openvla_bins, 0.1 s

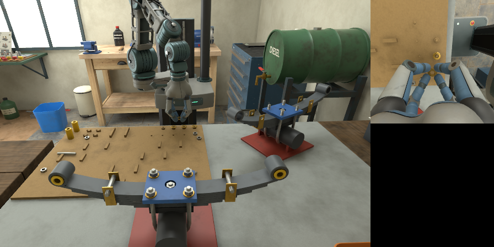R -25 -29 943, 1 89 47, 73 -33 60, 19, tips 0 -18 157, 19 0 157, 0 20 157, -20 0 157. Base. Camera 487, -2 -89 -46

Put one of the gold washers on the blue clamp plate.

145 122 121 128 128 128 8 128 128 128 128 128 128 128 128 128 128 128 128 128 128 128
